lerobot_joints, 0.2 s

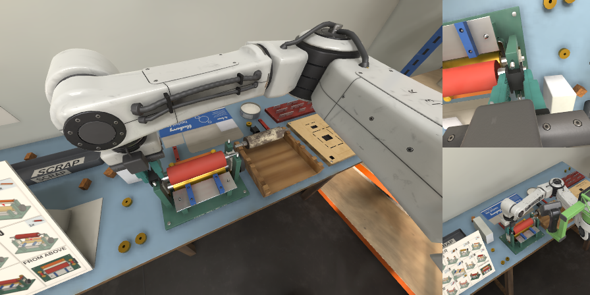R joints 22 92 -88 118 92 -91 -81, 752 236 150, 0 0 -100, 5 100 0, 24. Torso joints 354. Base. Head -25 50. Camera 512 162 471, 58 -27 -76, -43 -91 0
{"j1.pos": 21.7, "j2.pos": 91.6, "j3.pos": -87.9, "j4.pos": 118.4, "j5.pos": 92.2, "j6.pos": -91.1, "j7.pos": -80.6, "grip.pos": 26, "t1.pos": 354.1, "forward.pos": 0.0, "left.pos": 0.0, "turn_left.pos": 0.0, "pan.pos": -25.2, "tilt.pos": 49.8}

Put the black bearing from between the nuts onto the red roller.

{"j1.pos": 21.7, "j2.pos": 91.1, "j3.pos": -88.4, "j4.pos": 118.3, "j5.pos": 91.6, "j6.pos": -90.9, "j7.pos": -80.7, "grip.pos": 0, "t1.pos": 354.1, "forward.pos": 0.1, "left.pos": -0.1, "turn_left.pos": 0.0, "pan.pos": -25.1, "tilt.pos": 49.8}
